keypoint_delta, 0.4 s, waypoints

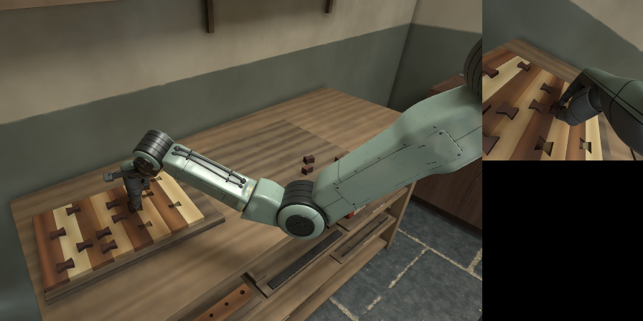R -302 575 658, -14 99 -3, -51 -5 86, 1, tips 20 41 149, 22 69 151, 8 53 81, -13 50 71. Base. Camera 649, 0 56 83, 100 0 0

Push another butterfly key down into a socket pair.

R500502498497500510502500502t501505498i501495498m500500501r500499501 B500500500
